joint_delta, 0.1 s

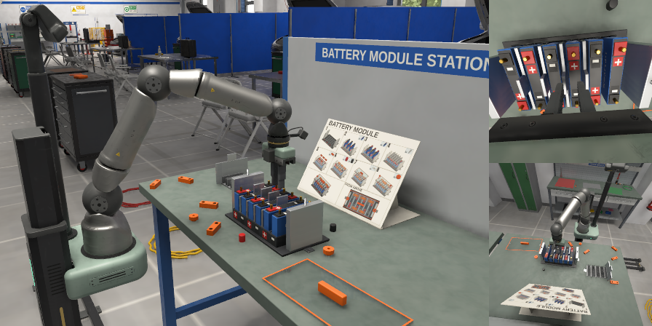R joints 25 23 -1 88 1 69 -26, 515 -237 155, 0 0 -100, -1 -100 0, 22. Torso joints 446. Base. Camera -237 -1271 634, 50 81 -31, 85 -53 -2

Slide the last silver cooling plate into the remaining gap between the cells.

R454484512518495499558500 B500500500
